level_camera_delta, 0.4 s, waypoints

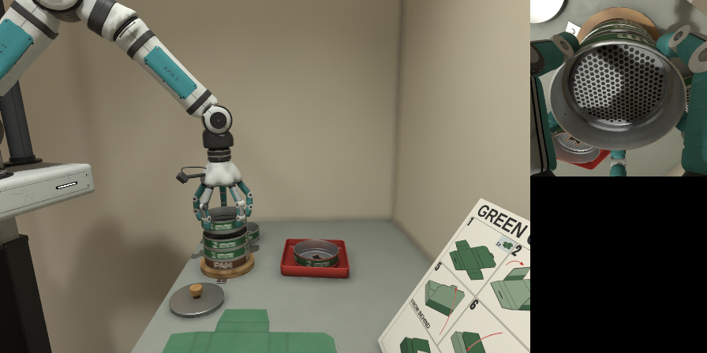R -121 278 799, 0 100 1, 50 -1 87, 114, tips 0 -67 147, 62 -21 147, 38 51 147, -38 51 147, -62 -21 146. Base. Camera 1240, -1 21 98, 100 4 0

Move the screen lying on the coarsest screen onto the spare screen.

R500506501499500500485t500509500i480507499m488484499r512484499l520508499 B500500500
